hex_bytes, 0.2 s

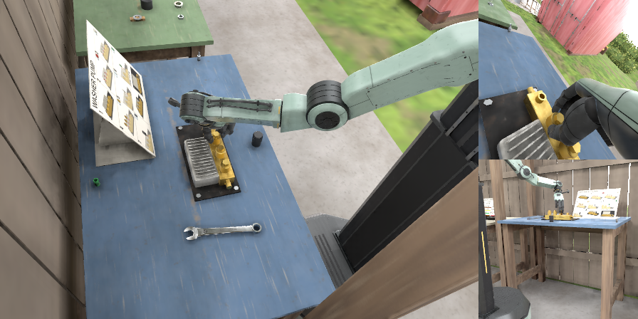R 19 889 757, 0 100 0, 67 0 75, 25, tips 20 33 149, 31 77 149, 8 78 150, -13 52 68. Base. Camera 1817, 9 80 60, 99 -11 0

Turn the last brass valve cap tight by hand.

8027FD7FC800800800CB27E377D82080982B80D80683C816800800800800800800
